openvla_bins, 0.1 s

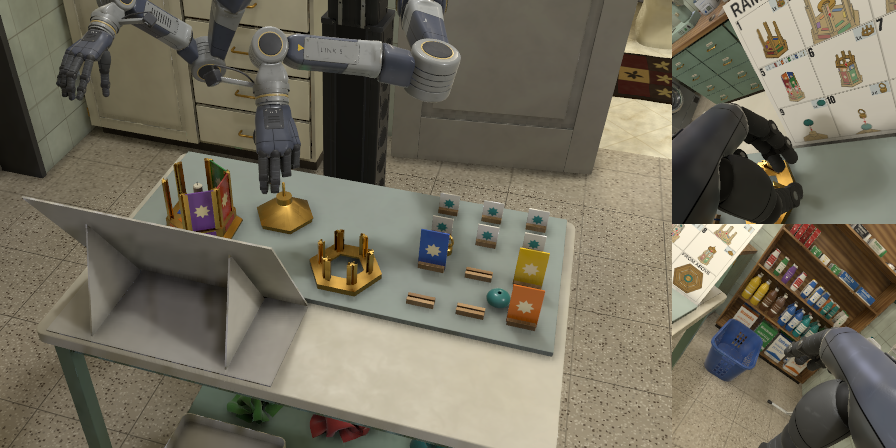R -536 -288 1642, -11 96 24, -23 21 -95, 96, tips 15 -12 123, 21 106 124, 4 106 125, -13 107 122, -28 104 102. L -122 -76 1356, -3 81 58, -17 -58 80, 17, tips 15 -31 124, 23 -63 125, 6 -63 125, -10 -40 66, -21 -39 59. Base. Camera 1813, 1 -78 -63

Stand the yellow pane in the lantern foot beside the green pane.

128 128 128 128 128 128 255 128 128 128 128 128 128 128 128 128 128 128 128 128 128 128 147 130 125 129 131 131 47 128 128 128 128 128 128 128 128 128 128 128 128 128 128 128 128 128 128
